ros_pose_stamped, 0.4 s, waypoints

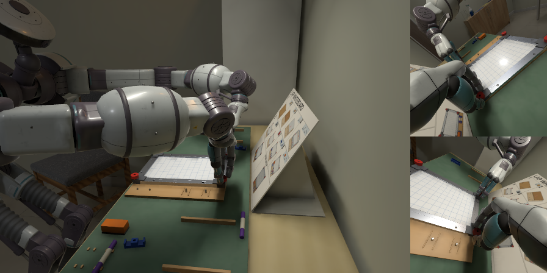R 852 -130 847, 1 1 -100, 22 97 2, 22, tips 21 37 153, 34 79 154, 9 79 155. L 853 82 845, -1 -2 -100, 20 98 -2, 21, tips 20 -38 153, 33 -79 155, 9 -79 155. Base. Camera 932 -871 1242, -16 93 -34, 99 16 -4
right_pose: {position: {x: 0.8515, y: -0.1301, z: 0.8467}, orientation: {x: 0.112, y: 0.994, z: 0.008, w: 0.003}}
right_gripper: {position: 0.0220}
right_thumb: {thumb_x: 0.0214, thumb_y: 0.0368, thumb_z: 0.1532}
right_index: {index_x: 0.0335, index_y: 0.0792, index_z: 0.1543}
right_middle: {middle_x: 0.0086, middle_y: 0.0791, middle_z: 0.1546}
left_pose: {position: {x: 0.8533, y: 0.0819, z: 0.8454}, orientation: {x: -0.101, y: -0.995, z: 0.009, w: 0.005}}
left_gripper: {position: 0.0207}
left_thumb: {thumb_x: 0.0203, thumb_y: -0.0377, thumb_z: 0.1535}
left_index: {index_x: 0.0334, index_y: -0.0786, index_z: 0.1546}
left_middle: {middle_x: 0.0090, middle_y: -0.0790, middle_z: 0.1546}
base: {forward: 0.0000, left: 0.0000, turn_left: 0.000}

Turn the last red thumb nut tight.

right_pose: {position: {x: 0.8531, y: -0.1253, z: 0.8471}, orientation: {x: 0.112, y: 0.994, z: 0.007, w: 0.003}}
right_gripper: {position: 0.0210}
right_thumb: {thumb_x: 0.0220, thumb_y: 0.0375, thumb_z: 0.1531}
right_index: {index_x: 0.0334, index_y: 0.0788, index_z: 0.1542}
right_middle: {middle_x: 0.0096, middle_y: 0.0791, middle_z: 0.1546}
left_pose: {position: {x: 0.8526, y: 0.0789, z: 0.8463}, orientation: {x: -0.101, y: -0.995, z: 0.008, w: 0.005}}
left_gripper: {position: 0.0216}
left_thumb: {thumb_x: 0.0213, thumb_y: -0.0367, thumb_z: 0.1535}
left_index: {index_x: 0.0338, index_y: -0.0780, index_z: 0.1549}
left_middle: {middle_x: 0.0089, middle_y: -0.0793, middle_z: 0.1547}
base: {forward: -0.0001, left: 0.0000, turn_left: 0.000}
